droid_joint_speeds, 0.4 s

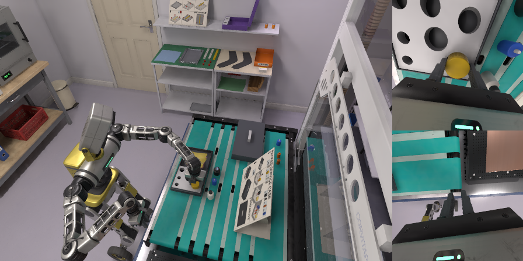R joints 96 58 -73 116 -90 101 47, 426 -239 182, 26 0 -97, 17 -98 5, 18. L joints 88 16 -89 56 -92 90 130, 573 113 48, -1 0 -100, 100 0 -1, 51. Torso joints 412. Base. Camera 848 -677 1370, -21 67 -71, 96 27 -4

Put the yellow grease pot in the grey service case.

[0.00, 0.00, 0.00, -0.01, 0.00, 0.00, -0.01, 0.84, -0.02, -0.02, -0.01, -0.05, 0.00, -0.01, -0.03, 0.43, 0.000, 0.000, 0.000, 0.000]
